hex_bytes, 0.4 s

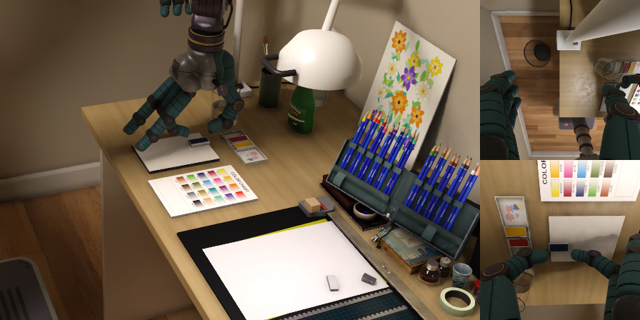R -29 989 1700, -2 100 0, -90 -2 -43, 48, tips 0 -39 208, 37 160 211, 0 37 211, -37 164 206. L -63 825 1998, 0 100 0, 43 0 -90, 202, tips 0 120 232, 37 -117 234, 0 -117 234, -37 -117 234. Camera 1030, 4 53 85, 100 -7 0

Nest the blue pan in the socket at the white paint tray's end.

7FF8008158008007FFC338008008008008008008008008008008008007FE7FD8008008007FF000800800800800800800800800800800800800
